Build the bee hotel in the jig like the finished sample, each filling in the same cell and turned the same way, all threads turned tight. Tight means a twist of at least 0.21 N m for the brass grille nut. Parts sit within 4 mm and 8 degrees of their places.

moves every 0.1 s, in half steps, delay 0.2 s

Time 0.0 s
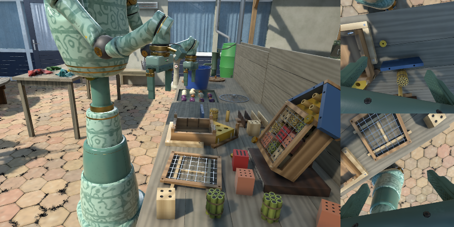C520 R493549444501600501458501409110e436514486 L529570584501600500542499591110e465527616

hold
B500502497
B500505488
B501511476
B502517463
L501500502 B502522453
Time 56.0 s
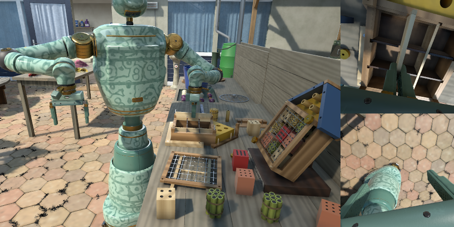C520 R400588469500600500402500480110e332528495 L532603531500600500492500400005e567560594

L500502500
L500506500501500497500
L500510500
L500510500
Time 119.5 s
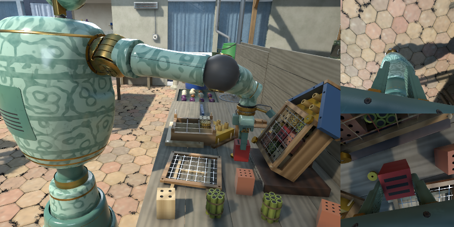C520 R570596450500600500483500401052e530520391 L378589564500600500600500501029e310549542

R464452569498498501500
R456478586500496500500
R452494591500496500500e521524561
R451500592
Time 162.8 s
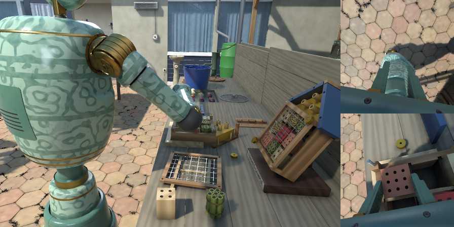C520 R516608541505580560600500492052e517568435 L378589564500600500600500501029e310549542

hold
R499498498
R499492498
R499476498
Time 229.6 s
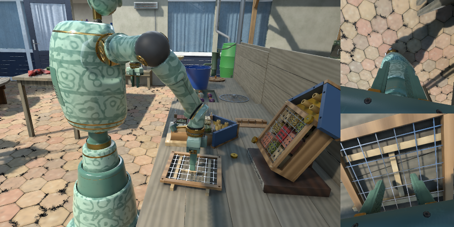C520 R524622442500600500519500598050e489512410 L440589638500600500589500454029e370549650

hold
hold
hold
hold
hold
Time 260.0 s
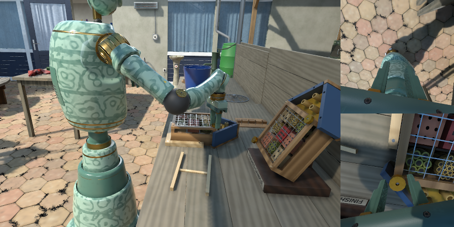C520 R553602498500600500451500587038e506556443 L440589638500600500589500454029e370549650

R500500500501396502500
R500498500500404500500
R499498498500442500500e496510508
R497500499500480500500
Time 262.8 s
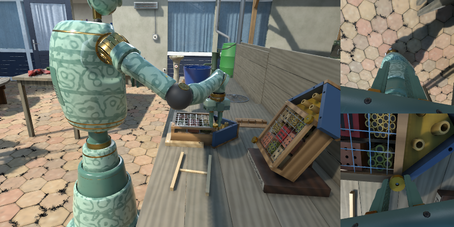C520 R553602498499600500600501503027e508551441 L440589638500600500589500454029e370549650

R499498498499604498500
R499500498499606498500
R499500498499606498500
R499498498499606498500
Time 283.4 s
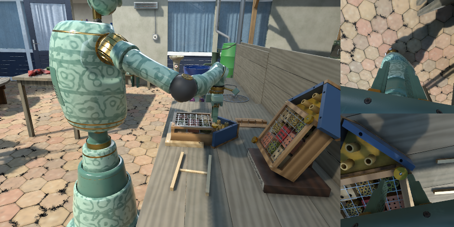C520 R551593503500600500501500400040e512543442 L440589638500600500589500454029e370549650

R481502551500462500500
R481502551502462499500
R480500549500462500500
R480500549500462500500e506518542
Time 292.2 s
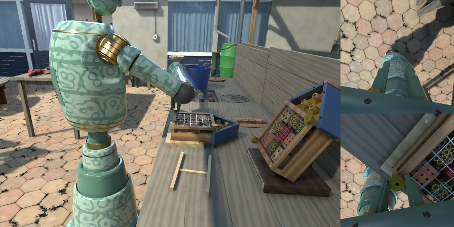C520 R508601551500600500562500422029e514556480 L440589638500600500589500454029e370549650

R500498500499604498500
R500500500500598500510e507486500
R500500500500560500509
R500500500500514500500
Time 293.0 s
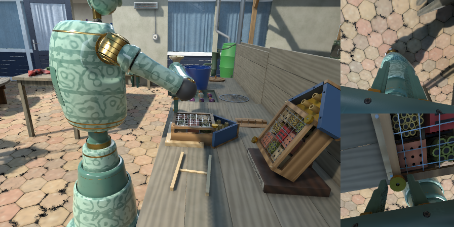C520 R508601551500600500514500401038e516554479 L440589638500600500589500454029e370549650

R499500498498394501500e488518503
R500498500500394500500
R499500498500394500500
R499500498500394500500e491518504
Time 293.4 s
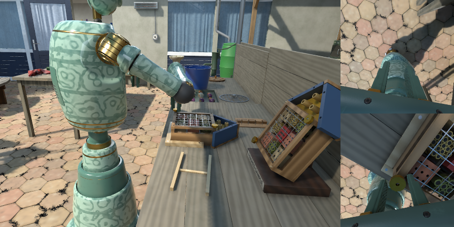C520 R508601551500600500585500448038e513558480 L440589638500600500589500454029e370549650

R500500500500394500500
R500500500500394500500e486518504
R500498500499394498500
R499500498499396498500e484518505
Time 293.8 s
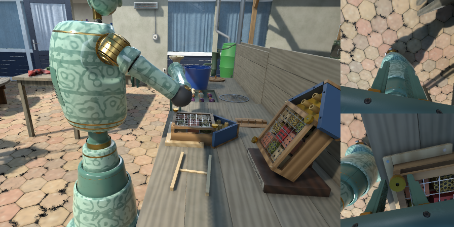C520 R508601551500600500599500514038e511562480 L440589638500600500589500454029e370549650

R500500500500396500500
R500500500498394501500
R500500500498394501500
R500498500500394500500
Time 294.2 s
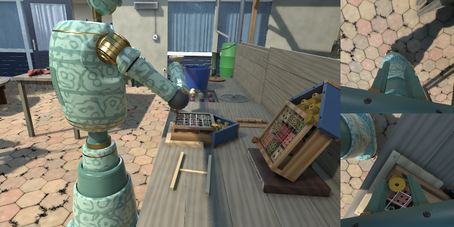C520 R508601551500600500560500580038e508565481 L440589638500600500589500454029e370549650

R499498498500394500500e502498496
R499500498500394500500
R500500500500396500500e503498498
R500500500500396500500
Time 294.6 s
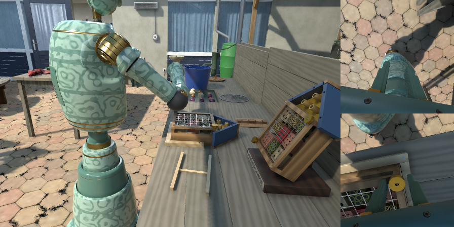C520 R508601551501600500476500597038e508565481 L440589638500600500589500454029e370549650

R500498500498394501500
R499498498499394503500e500498500
R499500498501394502500
R500500500500394500500e501498497
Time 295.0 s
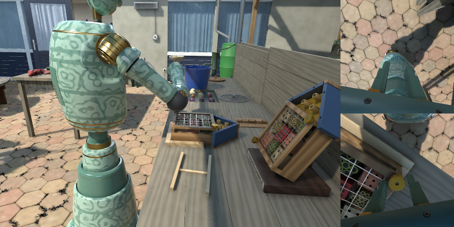C520 R508601551500600500420500560038e508566481 L440589638500600500589500454029e370549650

R498500501500396500500
R500498500500396500500
R499500498498394501500
R499500498498400501500
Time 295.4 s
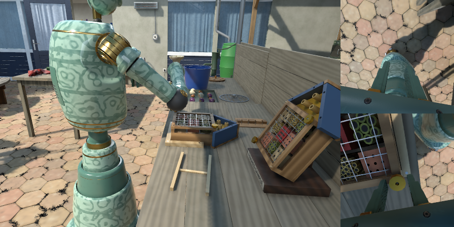C520 R508601551500600500401500486038e507566481 L440589638500600500589500454029e370549650

R500500500501438502500
R500498500500478500500
hold
R500500500500500500500
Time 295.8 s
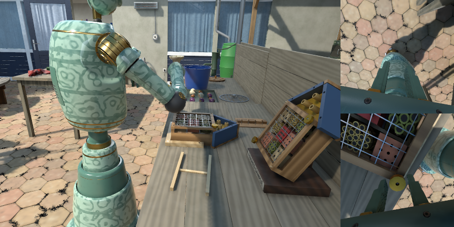C520 R508601551500600500418500442038e505568482 L440589638500600500589500454029e370549650

hold
hold
R499498498500500500485
hold
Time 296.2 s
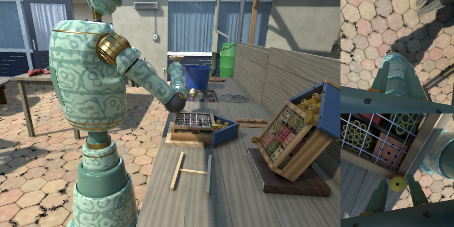C520 R508601551500600500418500442038e505568482 L440589638500600500589500454029e370549650

hold
hold
R500500500500508500500
R500500500500544500500
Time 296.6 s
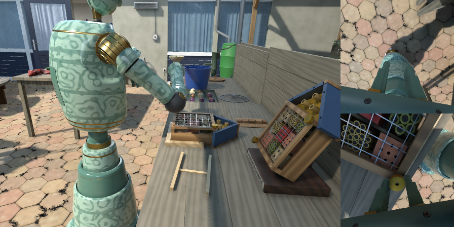C520 R508601551500600500419500442028e505568482 L440589638500600500589500454029e370549650

R500500500499582498490e512488497
R500500500499602498500
R500500500502604499500
R500500500502604499500e513484494
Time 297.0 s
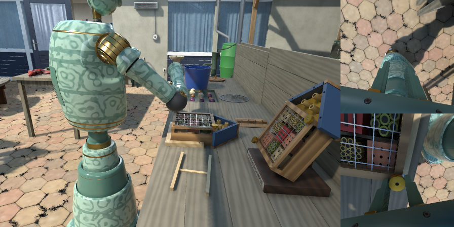C520 R508601551500600499401500489028e508565481 L440589638500600500589500454029e370549650

R499500498499606498500
R499500498499606498500e513484498
R500498500499604498500
R500498500500604500504
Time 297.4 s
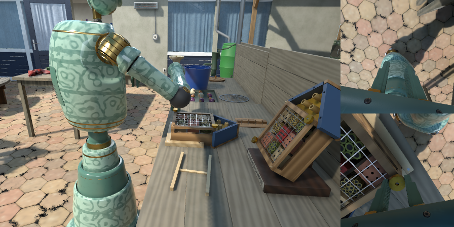C520 R508601551500600500422500562027e511561480 L440589638500600500589500454029e370549650

R500498500501606497500e509486499
R500498500499606498500
R500498500499604498500
R498498501499604498500
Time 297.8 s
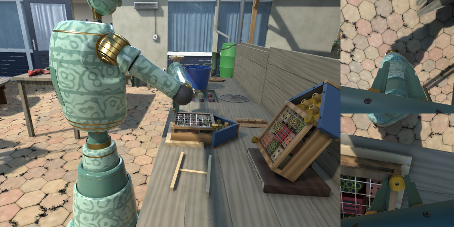C520 R508601551500600499498501600027e513558480 L440589638500600500589500454029e370549650

R498498501500606500500e509486499
R498498501500604500500
R498498501499604498500
R498498501499606498500e507486500
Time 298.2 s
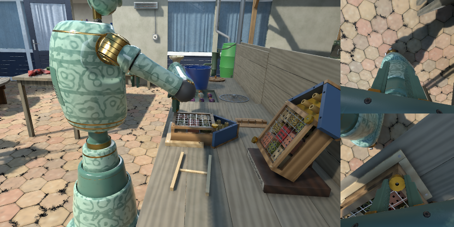C520 R508601551499600499568501573027e516554479 L440589638500600500589500454029e370549650

R498498501502606499500
R498498501502604499500
R498498501499604498500
R498498501499606498500e506488501
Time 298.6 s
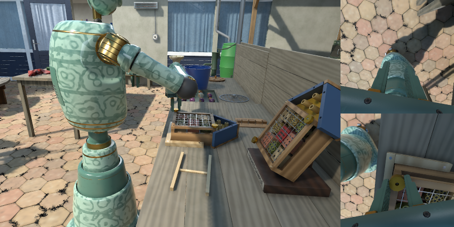C520 R508601551499600500599501513027e517551479 L440589638500600500589500454029e370549650

R499498503499606498500
R501498502501604497500
R501498502501604497500
R501498502499604498500
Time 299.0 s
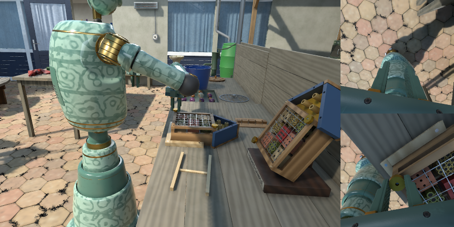C520 R508602551499600500574500432027e519548479 L440589638500600500589500454029e370549650

R501498502499606498500e506490501
R501498502501606497500
R501498502501598497511
R501498502499560498500
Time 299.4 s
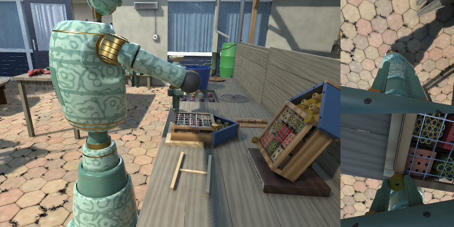C520 R508602551499600500505500400030e520545479 L440589638500600500589500454029e370549650

R500500500500522500500
R499500498
R499500498500492500500
R499498498500456500500
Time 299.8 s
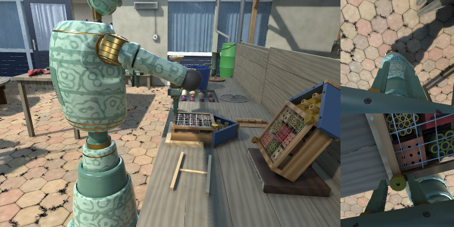C520 R508602551499600500487500401038e521544479 L440589638500600500589500454029e370549650

R500498500500418500500
R500500500500398500500e493518500
R499500498500394500500
R499500498500394500500
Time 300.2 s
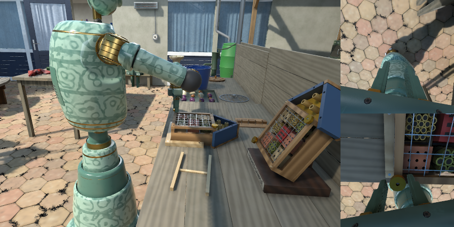C520 R508601551499600500536500407038e520546479 L440589638500600500589500454029e370549650

R500500500500394500500
R500500500500394500500e491518501
R499500498498394501500
R499498498498396501500
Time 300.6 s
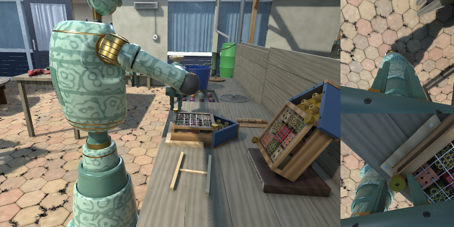C520 R508602551500600500592500460038e518549479 L440589638500600500589500454029e370549650

R500498500501396502500e491516501
R500500500501394502500
R499500498500394500500
R500500500500394500500e491516501
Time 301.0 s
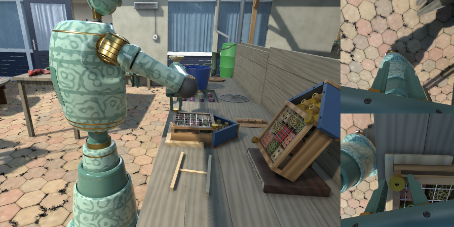C520 R508601551499600499593501537038e517552479 L440589638500600500589500454029e370549650

R498498501500394500500
R497500499500394500500
R500500500500396500500e488518501
R500500500501396502500
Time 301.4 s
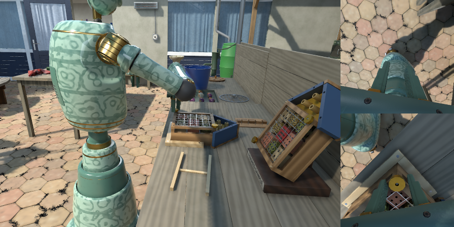C520 R508601551500600499530501595038e515555480 L440589638500600500589500454029e370549650

R500498500501394502500
R499500498500394500500e489520502
R499500498500394500500
R500500500500394500500
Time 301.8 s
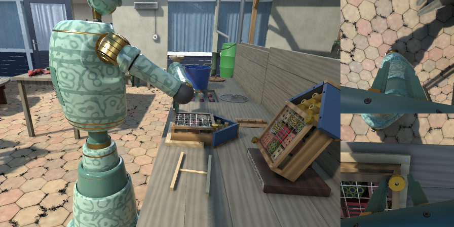C520 R508601551500600499463500593038e513559480 L440589638500600500589500454029e370549650

R500498500500396500500e485518503
R500500500500396500500
R500500500501394502500
R500500500500394500500e485520503
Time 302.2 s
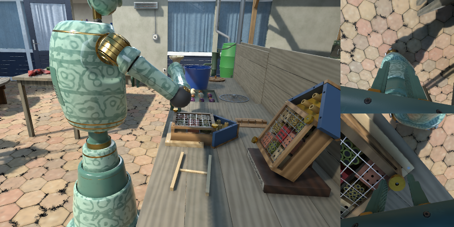C520 R508601551500600500408500540038e510563480 L440589638500600500589500454029e370549650

R499498498500394500500
R499500498500394500500
R500500500500402500500e483518507
R500500500500438500500
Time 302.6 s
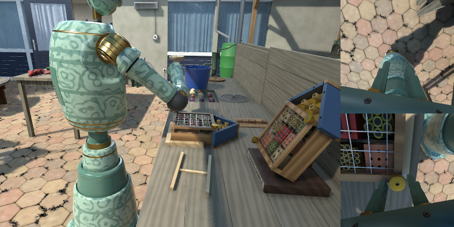C520 R508601551500600500407500463038e507566481 L440589638500600500589500454029e370549650

hold
hold
hold
R499498498500500500485
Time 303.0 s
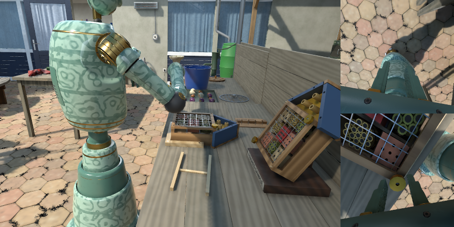C520 R508602551500600500421500439038e505568482 L440589638500600500589500454029e370549650

hold
R500500500
hold
R500500500500524500491
R500500500500566500500
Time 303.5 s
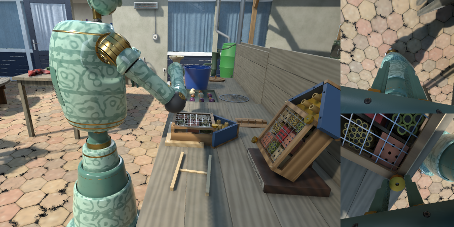C520 R508601551500600500421500439028e505568482 L440589638500600500589500454029e370549650

R500500500500596500500e512486497
R500500500500604500500
R500500500500606500500
R500500500502606499500e513484494
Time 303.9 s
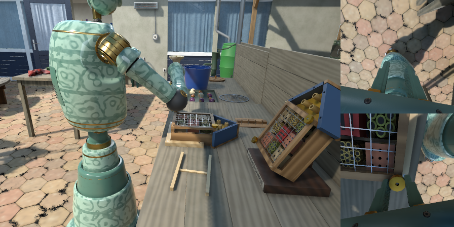C520 R508601551500600500400500495028e508565481 L440589638500600500589500454029e370549650

R500500500502606499500
R500500500500606500500
R500500500500606500500e511486498
R500500500500606500500
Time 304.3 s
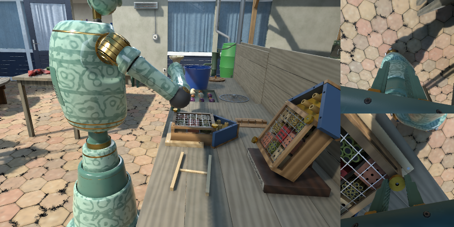C520 R508602551500600501433500574028e511561480 L440589638500600500589500454029e370549650

R500500500500606500500
R500500500502604499500e508488497
R500500500502604499500
R500500500502606499500
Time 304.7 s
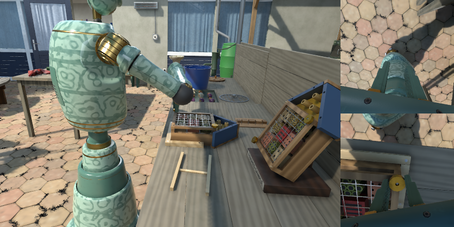C520 R508602551500600501495499600028e513558479 L440589638500600500589500454029e370549650

R500500500502606499500e507488500
R500500500500606500500
R500500500500606500500
R500500500502606499500
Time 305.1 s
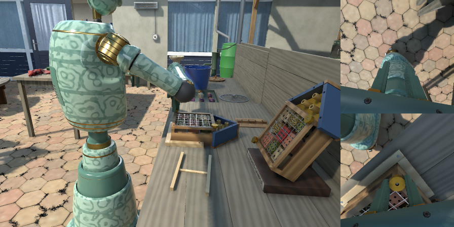C520 R508602551500600500567499574028e515555479 L440589638500600500589500454029e370549650

R500500500502606499500e506490501
R500500500502606499500
R500500500500606500500
R500498500500604500500
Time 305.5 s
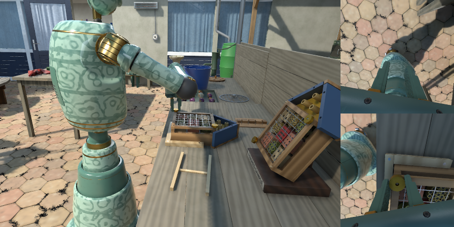C520 R508602551501600500600499504028e517552479 L440589638500600500589500454029e370549650

R500498500500604500500e506490501
R500498500502606499500
R500498500502606499500
R500498500500606500500
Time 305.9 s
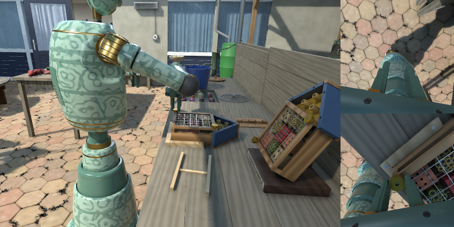C520 R508602551500600500574500433028e518549479 L440589638500600500589500454029e370549650

R500498500500606500500
R500498500500606500500e504490502
R500498500500582500510
R500498500500540500500
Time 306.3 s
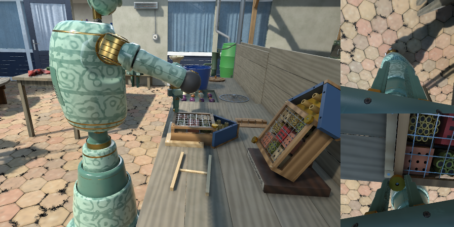C520 R508602551500600500504500400028e520546479 L440589638500600500589500454029e370549650

hold
hold
R500500500500476500500
R500500500500436500500
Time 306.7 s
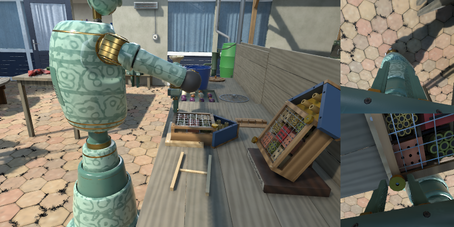C520 R508602551500600500489500401038e520545480 L440589638500600500589500454029e370549650

R500500500500406500500
R497500499500394500500e493518500
R497500499500394500500
R500498500500394500500
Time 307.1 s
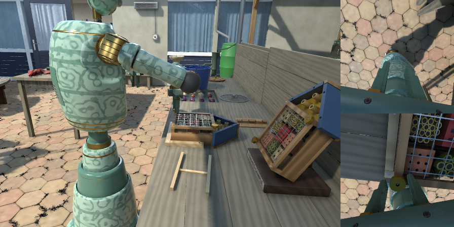C520 R508602551500600500546500411038e519547479 L440589638500600500589500454029e370549650

R502500499499394498500
R500500500500394500500e490518499
R499500498500394500500
R499500498500396500500
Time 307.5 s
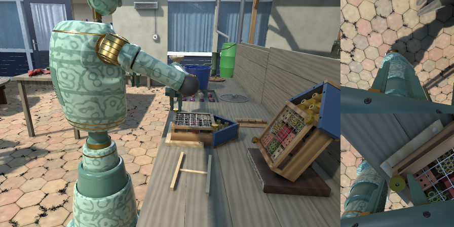C520 R508602551501600500595499470038e518550479 L440589638500600500589500454029e370549650

R500500500499396498500
R500498500500394500500e491518501
R499498498500394500500
R497500499500394500500
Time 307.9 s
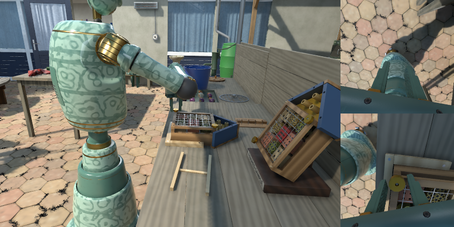C520 R508602551500600501584499554038e516554479 L440589638500600500589500454029e370549650

R500500500499394498500e491514504
R500500500499394498500
R500500500500394500500
R499500498498394501500e489518502
